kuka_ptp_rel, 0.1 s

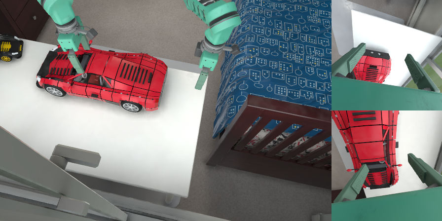R joints -22 -12 87 43 126 145 -135, 468 -31 233, 7 11 -99, 98 17 9, 104. L joints 23 -22 93 49 75 -156 138, 435 395 233, 9 -9 -99, 100 1 9, 104. Torso joints 331. Camera 971 356 985, -44 -6 -90, -21 98 3

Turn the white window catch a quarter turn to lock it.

; hold
